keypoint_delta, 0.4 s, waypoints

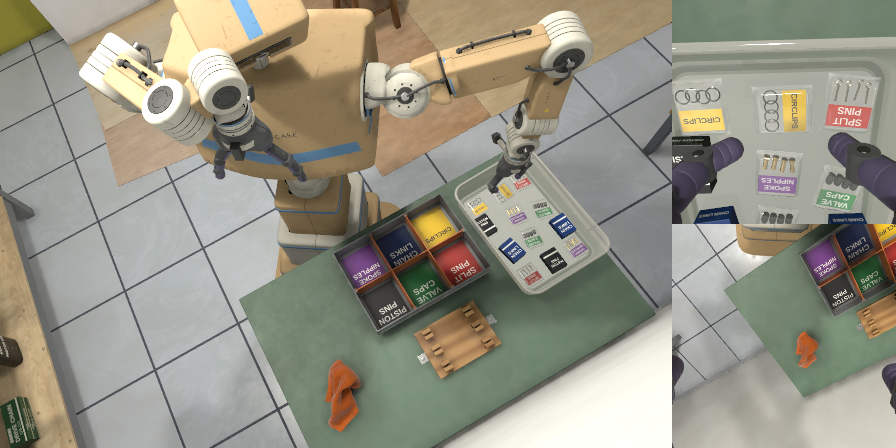R -243 822 432, -1 100 -9, 99 0 -10, 126, tips 0 -74 146, 0 74 147. L 280 1357 643, 0 100 0, 86 0 51, 55, tips 0 37 146, 0 -34 146. Base. Camera 1440, -12 92 37, 99 13 0

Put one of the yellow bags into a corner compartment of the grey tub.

R500500499500500502500500502 L499533499505500502496500499t500502500i500496501 B500500500
